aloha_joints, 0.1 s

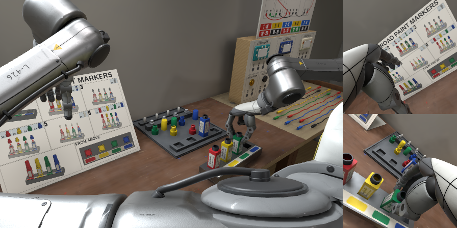R joints 42 80 -40 135 -126 73 -118, 474 -263 93, 1 -1 -100, 100 9 1, 23, tips 15 31 134, 26 71 135, 7 70 135, -12 47 60. L joints 64 61 -39 123 61 -98 65, 635 227 275, 0 0 -100, -100 0 0, 104, tips 9 10 133, 25 -112 135, 7 -113 135, -11 -113 131. Torso joints 690. Base. Camera 41 371 530, 70 -56 -44, -61 -79 3
[1.122, 1.058, -0.674, 2.150, 1.068, -1.705, 1.141, 1.00, 0.009, 0.010, 0.133, 0.025, -0.112, 0.135, 0.007, -0.113, 0.135, -0.011, -0.113, 0.131, 0.739, 1.400, -0.704, 2.361, -2.193, 1.278, -2.062, 0.22, 0.015, 0.031, 0.134, 0.026, 0.071, 0.135, 0.007, 0.070, 0.135, -0.012, 0.047, 0.060, 0.690, 0.000, 0.000, 0.000]

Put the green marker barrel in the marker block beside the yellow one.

[1.122, 1.058, -0.674, 2.150, 1.068, -1.705, 1.140, 1.00, 0.009, 0.010, 0.133, 0.025, -0.112, 0.135, 0.007, -0.113, 0.135, -0.011, -0.113, 0.131, 0.737, 1.402, -0.705, 2.361, -2.192, 1.274, -2.067, 0.23, 0.015, 0.030, 0.134, 0.026, 0.072, 0.135, 0.007, 0.072, 0.135, -0.012, 0.047, 0.060, 0.690, 0.000, 0.000, 0.000]
